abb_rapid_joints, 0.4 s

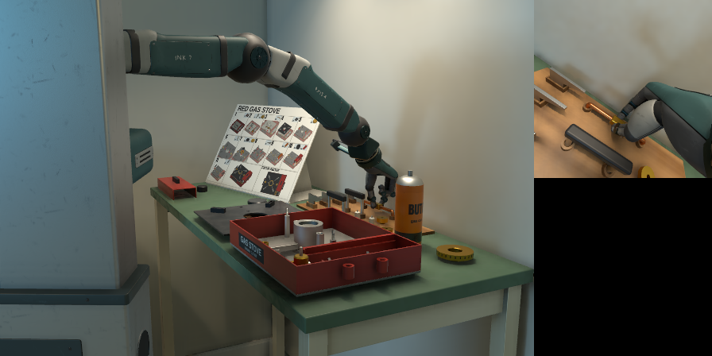R joints 49 81 43 18 17, 584 -575 37, 16 8 -98, 46 -89 0, 2, tips 15 34 124, 16 57 125, 6 44 71. Torso joints 728. Base. Camera -839 -355 383, 98 5 -19, 5 -100 -1
MoveAbsJ [49.5,81.0,43.2,17.6,16.8], vmax, fine, tool0;
g_MoveTo 1.6;
Set_thumb [15.2,33.9,123.9];
Set_index [15.8,57.5,125.4];
Set_middle [6.3,43.6,70.6];
Set_torso [728.0];
Set_base [0.0,0.0,0.0];

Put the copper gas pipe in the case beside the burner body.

MoveAbsJ [49.5,74.4,48.7,18.7,16.8], vmax, fine, tool0;
g_MoveTo 0.5;
Set_thumb [16.2,48.0,119.2];
Set_index [18.0,43.3,120.3];
Set_middle [6.4,43.7,66.3];
